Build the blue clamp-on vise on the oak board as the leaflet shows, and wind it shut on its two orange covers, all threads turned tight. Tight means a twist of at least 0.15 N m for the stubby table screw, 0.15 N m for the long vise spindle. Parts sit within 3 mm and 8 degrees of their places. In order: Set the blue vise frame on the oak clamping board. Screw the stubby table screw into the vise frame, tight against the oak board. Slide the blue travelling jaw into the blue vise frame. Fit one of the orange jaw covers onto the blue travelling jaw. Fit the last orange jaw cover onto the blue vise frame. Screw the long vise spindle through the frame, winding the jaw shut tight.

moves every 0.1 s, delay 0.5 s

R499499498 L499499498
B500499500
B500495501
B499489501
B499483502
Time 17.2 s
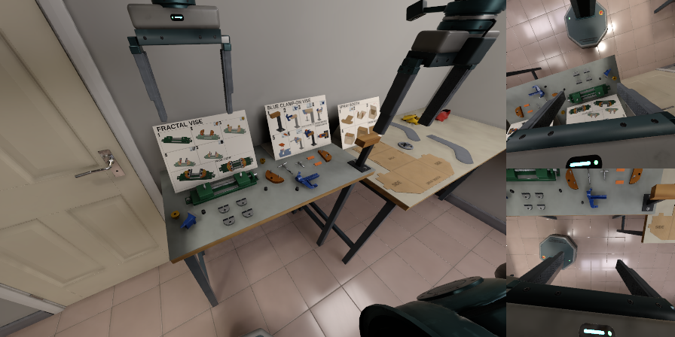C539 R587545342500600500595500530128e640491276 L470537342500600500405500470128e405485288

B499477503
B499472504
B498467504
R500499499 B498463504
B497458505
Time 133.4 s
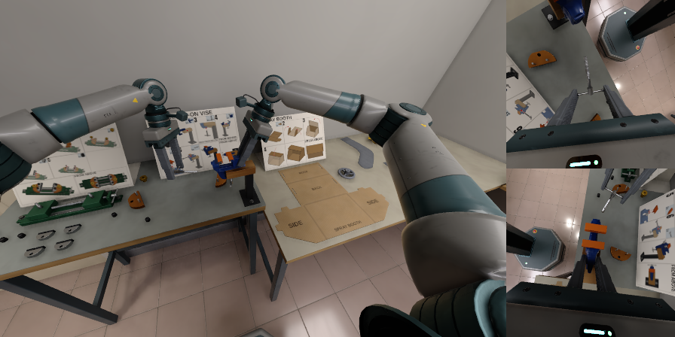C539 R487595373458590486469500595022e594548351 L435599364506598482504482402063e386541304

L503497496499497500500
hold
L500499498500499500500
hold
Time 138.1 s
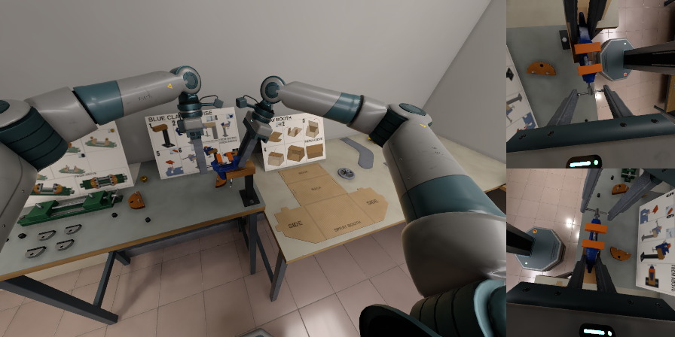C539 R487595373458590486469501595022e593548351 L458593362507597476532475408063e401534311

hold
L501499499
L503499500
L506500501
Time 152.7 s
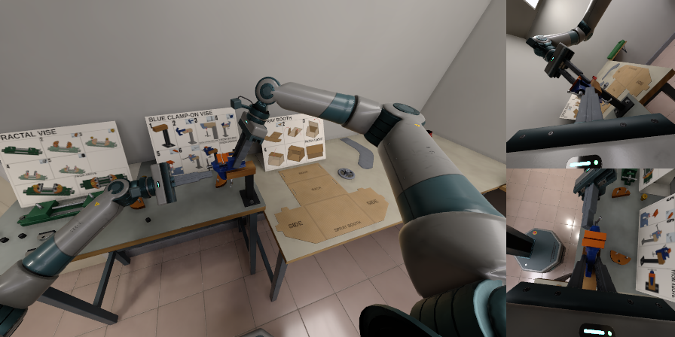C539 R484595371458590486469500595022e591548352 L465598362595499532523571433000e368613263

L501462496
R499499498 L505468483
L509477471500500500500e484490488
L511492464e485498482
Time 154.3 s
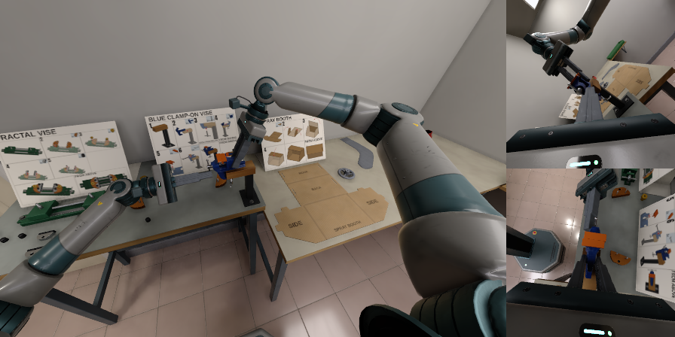C539 R483595371458590486469500595022e590548352 L464598364595499531523571433000e369614265

L498484505
L498486504
hold
L498490503
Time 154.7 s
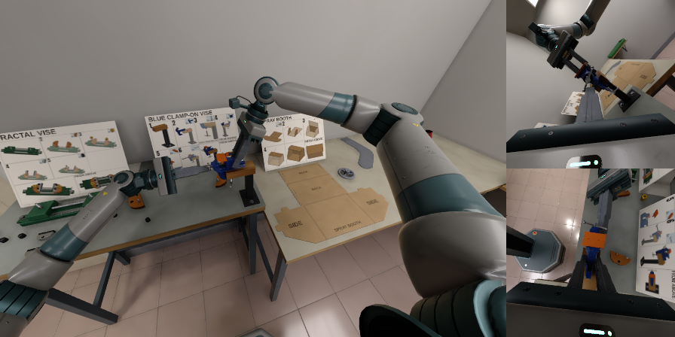C539 R482595371458590486469501595022e590548352 L462596371595500531522571433000e371611270

hold
hold
hold
R499499497500500500528
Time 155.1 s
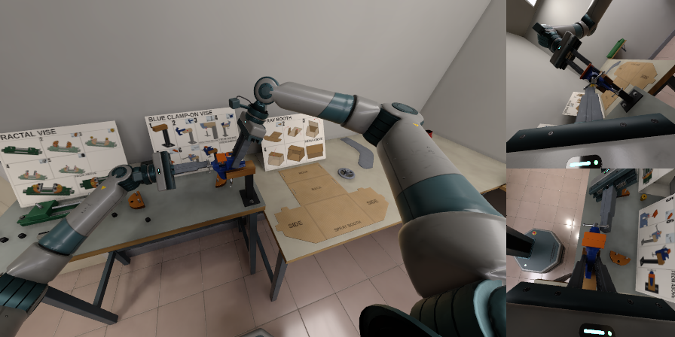C539 R482595371458590486469500595022e590548352 L461594372595501530520571432000e371609271

hold
hold
hold
R501497501 L498497503
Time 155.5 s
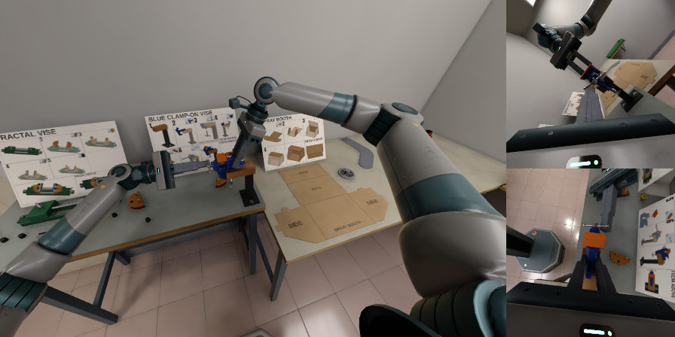C539 R482595371458590486469500595022e590548352 L461594372595502530520571432000e371609272

R503493501 L497499501
R507484501 L494505495
R513474502 L485504491e493501490
R520466503500500500503 L474499486500500500520
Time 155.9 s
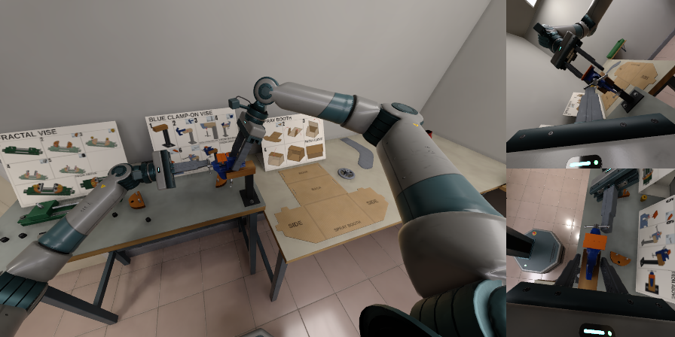C539 R482595371458590486469500595050e590548352 L462593372595501530521571433000e371609272

R528463503 L464491481
R537462503500500500505e522484490 L457483476500500500533
R545464502e528486487 L453477472
R546469501e529489486 L458476472500500500513
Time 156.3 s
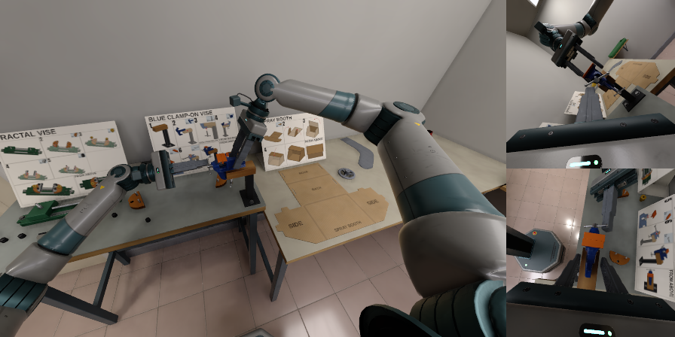C539 R484591371458590486469500595050e591546351 L459594372595500532522571433000e370609270

R539476500e522492489 L467480477
R527484500 L479486484
R516491501 L487492491
R508496500500500499503
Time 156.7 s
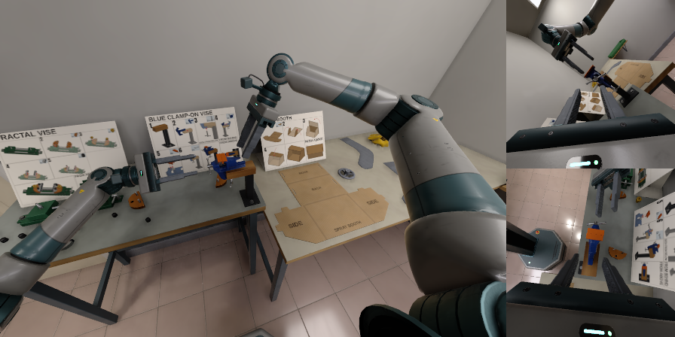C539 R495579373458590486469500595058e598541348 L446590365595500532523571433048e363606262

hold
hold
hold
hold
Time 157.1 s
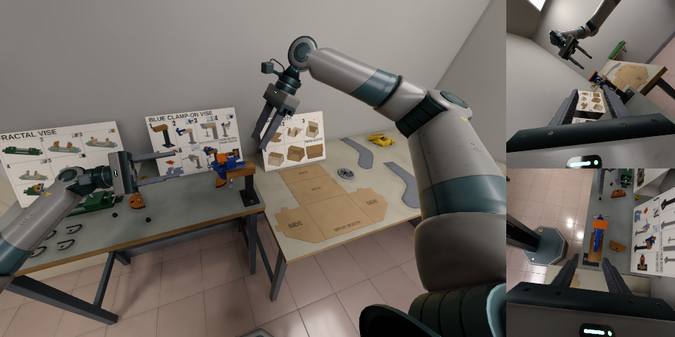C539 R505573374458590486469500595058e605539345 L437585359595500532522571433060e357603256

R500499499
hold
hold
hold
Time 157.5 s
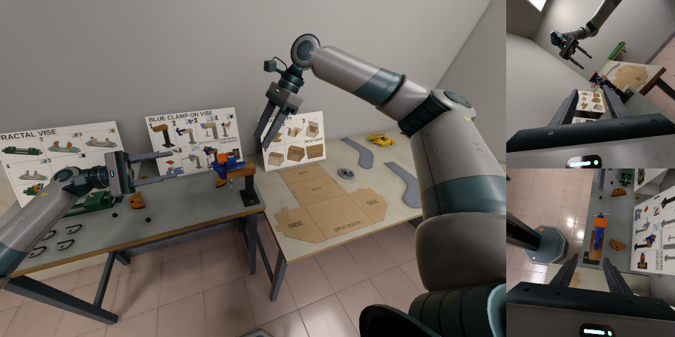C539 R506573374458590486469500595061e606539345 L437585359595500532522571433060e357603255

hold
hold
hold
hold
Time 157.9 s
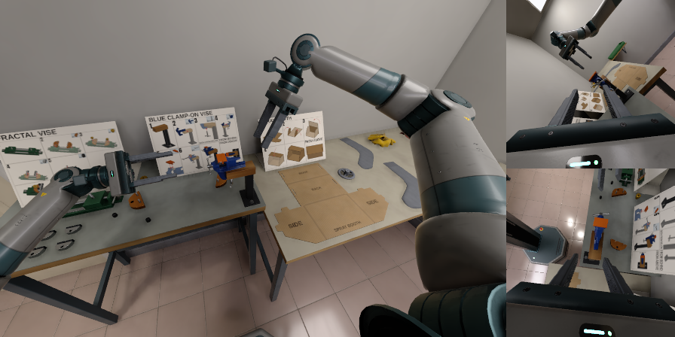C539 R506573374459590486469500595061e605539345 L437585359595500532522571433060e357603255

hold
hold
hold
hold
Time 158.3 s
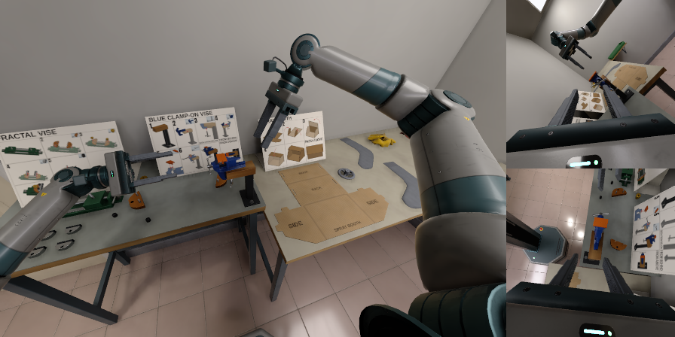C539 R506573374459590486469500595061e605539345 L437585359595500532522571433060e357603255

done
